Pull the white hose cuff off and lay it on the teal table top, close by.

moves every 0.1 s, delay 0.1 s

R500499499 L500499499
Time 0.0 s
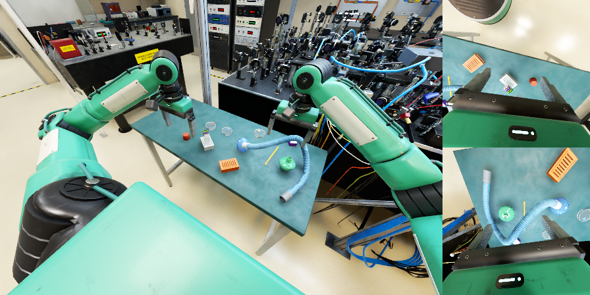C547 R556592347500600501415500552110e609576281 L460592358500600499415500553110e379576337

B499503497
B495510490
B489521480
B484532470
R498498498 L498499498 B480542461
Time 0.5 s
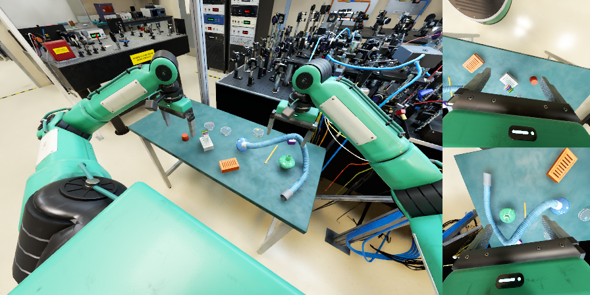C547 R556592347500600500415500552110e608576282 L460592358500600499415500553110e377575337

B477550453
B474556447
B473560443
B472562442
B472562442
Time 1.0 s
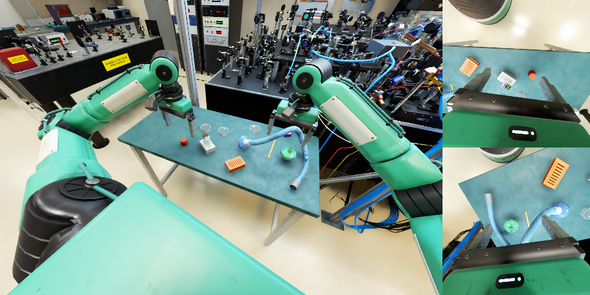C547 R556592347500600500415500552110e609576282 L460592358500600499415501553110e379576338

B473559444
B475555448
B478548454
B481540462
B485530471
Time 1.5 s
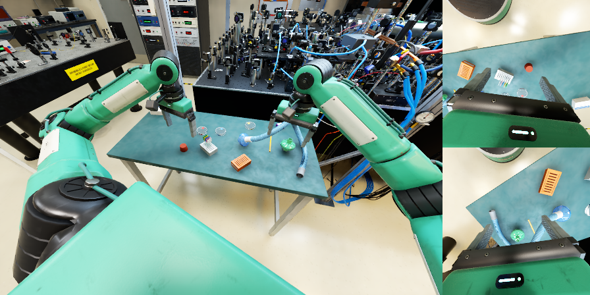C547 R557592347500600500415500552110e610576281 L461592358500600499415501553110e380576338

B490520481
B495509491
hold
hold
hold
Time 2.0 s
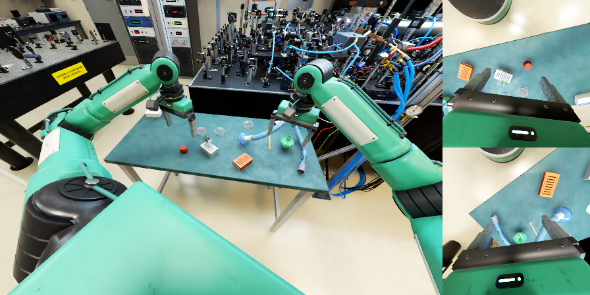C547 R557592347500600500415500552110e609576281 L461592358500600499415500553110e379576338

hold
R495499503501506501494e499494502 L508499505501506497500e503500503
R492500508502512502488e499487503 L520500512501514493497e507499507
R488501515504519502500e498481505 L531502522502521489500e511500510
R484503519504524503494e495479506 L537504529503525486500e517506513
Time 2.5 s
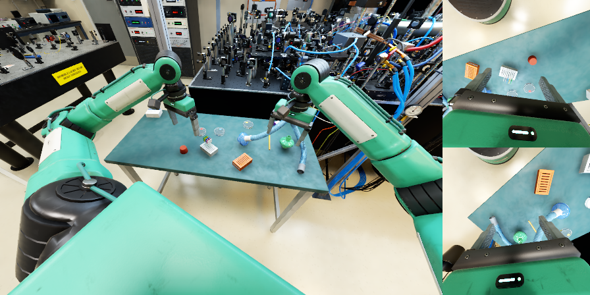C547 R553593351498600503424497565098e609572282 L468593363509600500426507567107e381575340

R481503521505526504500e493479507 L540506533503528485500
R481504521505526504493e489484509 L542509534503529485496
R481506521505526503500 L542511535503529485500
R480509521505526503494 L542513534503529484500
R481510521505526504500 L541515533503528484500
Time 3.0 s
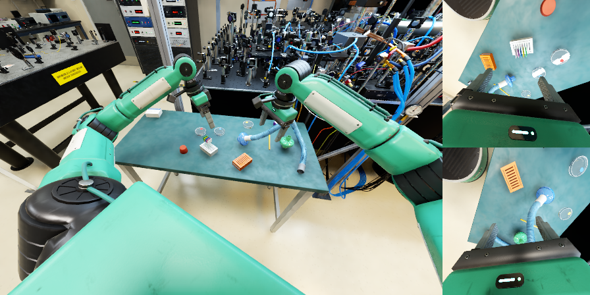C547 R543596362496599512462487592079e603566287 L489598381534594492472518594103e395585347

R482511520506525504494 L540517530503528485497
R483512519506525503500 L539519526504528485500
R485513518505526503494 L537520522504529484500
R487515516505526504500e484507507 L534522516503529484500
R489516515505526503494e485508505 L533523511503528485497
